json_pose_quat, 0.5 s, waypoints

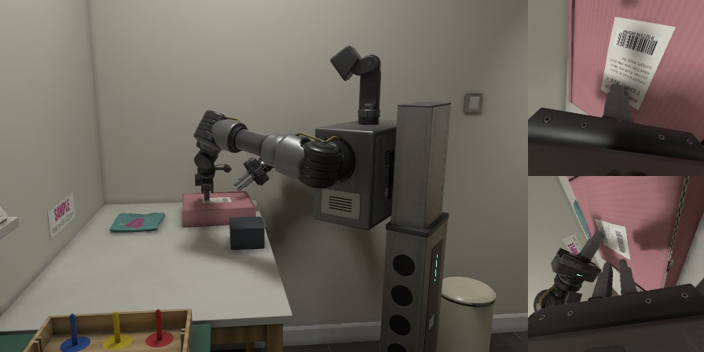R 636 -94 119, 36 76 -54, -39 -40 -83, 13. L 724 1 80, 36 -35 -86, -63 59 -50, 0. Base. Camera -487 1250 534, 58 -79 -21, -80 -59 0
{"right": {"position": [0.636, -0.094, 0.119], "rotation": [0.475, -0.836, 0.268, -0.066], "gripper": 0.013}, "left": {"position": [0.724, 0.001, 0.080], "rotation": [0.101, -0.380, 0.887, -0.241], "gripper": 0.000}, "base": [0.000, 0.000, 0.000]}

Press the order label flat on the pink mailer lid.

{"right": {"position": [0.596, -0.119, 0.164], "rotation": [0.475, -0.836, 0.267, -0.066], "gripper": 0.077}, "left": {"position": [0.700, -0.025, 0.083], "rotation": [0.100, -0.380, 0.888, -0.240], "gripper": 0.003}}
